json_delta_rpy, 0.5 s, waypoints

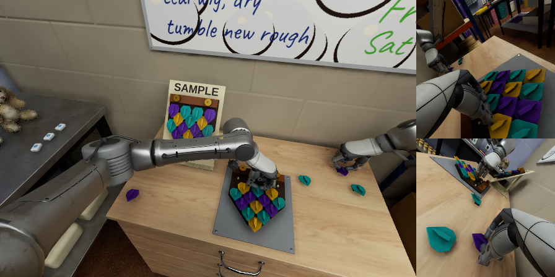R 661 -454 20, 6 4 -100, 15 99 5, 4, tips 17 36 122, 18 66 123, 7 47 80, -11 44 71. L 537 -127 30, -6 7 -100, 11 99 6, 0, tips 18 -40 122, 19 -59 122, 7 -49 67, -12 -47 60. Base. Camera 134 6 637, 72 7 -69, 9 -100 0

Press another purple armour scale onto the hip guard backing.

{"right": {"position": {"x": 1.4, "y": -0.4, "z": -1.7}, "rotation": {"roll": 0.1, "pitch": 0.1, "yaw": 0.0}, "grip": 0.00, "thumb": {"thumb_x": 0.9, "thumb_y": 3.9, "thumb_z": 0.0}, "index": {"index_x": 1.3, "index_y": -7.3, "index_z": 0.1}, "middle": {"middle_x": 0.0, "middle_y": 0.1, "middle_z": 0.2}, "ring": {"ring_x": 0.0, "ring_y": 0.0, "ring_z": 0.1}}, "left": {"position": {"x": 3.7, "y": 1.2, "z": 3.4}, "rotation": {"roll": 0.2, "pitch": 0.1, "yaw": 0.2}, "thumb": {"thumb_x": -0.1, "thumb_y": 1.9, "thumb_z": -0.1}, "index": {"index_x": -0.1, "index_y": -1.0, "index_z": -0.1}, "middle": {"middle_x": 0.0, "middle_y": 0.8, "middle_z": 0.7}, "ring": {"ring_x": 0.0, "ring_y": -0.1, "ring_z": 0.0}}, "base": {"forward": 0.2, "left": -0.1, "turn_left": 0.0}}
